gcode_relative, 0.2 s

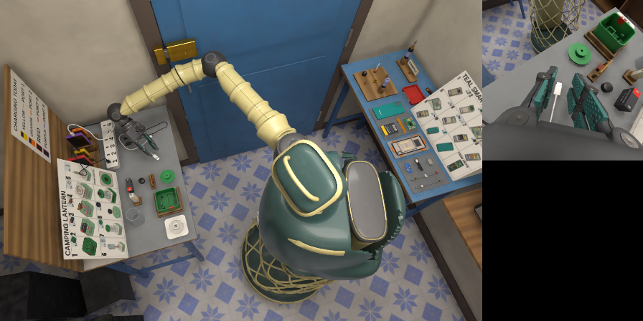R 699 -387 894, -50 44 -75, 64 77 2, 30. Base. Camera 252 319 2322, 1 -41 -91, -100 1 -1

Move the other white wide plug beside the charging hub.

G91 G1 X-2.3 Y1.7 Z-7.9 A-0.1 B0.7 C0.5 S29.6
